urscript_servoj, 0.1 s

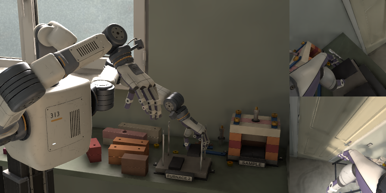R joints 126 16 -80 100 -89 100 -96, 449 26 484, 0 0 -100, 100 0 0, 96, tips 15 -12 123, 21 106 124, 4 106 125, -13 107 122, -28 104 102. L joints 85 130 -105 120 68 -38 25, 267 593 117, 0 -1 -100, -91 -42 1, 47, tips 15 -16 124, 23 -78 125, 6 -78 125, -10 -42 56, -22 -41 51. Torso joints 701. Base. Camera 1222 -875 896, -62 73 -30, 76 65 0
servoj([2.2036, 0.2799, -1.3899, 1.7401, -1.5519, 1.7479, -1.6792]) # right
rq_move(0) # right
set_thumb([0.015, -0.012, 0.123]) # right
set_index([0.021, 0.106, 0.124]) # right
set_middle([0.004, 0.106, 0.125]) # right
set_ring([-0.013, 0.107, 0.122]) # right
set_little([-0.028, 0.104, 0.102]) # right
servoj([1.4922, 2.2614, -1.8381, 2.0965, 1.1847, -0.6562, 0.4437]) # left
rq_move(131) # left
set_thumb([0.015, -0.016, 0.124]) # left
set_index([0.023, -0.078, 0.125]) # left
set_middle([0.006, -0.078, 0.125]) # left
set_ring([-0.010, -0.042, 0.056]) # left
set_little([-0.022, -0.041, 0.051]) # left
set_torso([0.701])
set_base([0.000, 0.000, 0.0000])

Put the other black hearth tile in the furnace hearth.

servoj([2.2057, 0.2811, -1.3883, 1.7404, -1.5499, 1.7493, -1.6797]) # right
servoj([1.5329, 2.2255, -1.9835, 2.0556, 1.0554, -0.5711, 0.5192]) # left
rq_move(171) # left
set_thumb([0.019, -0.057, 0.110]) # left
set_index([0.022, -0.057, 0.120]) # left
set_middle([0.005, -0.056, 0.118]) # left
set_little([-0.021, -0.041, 0.051]) # left
set_base([0.000, 0.000, 0.0001])
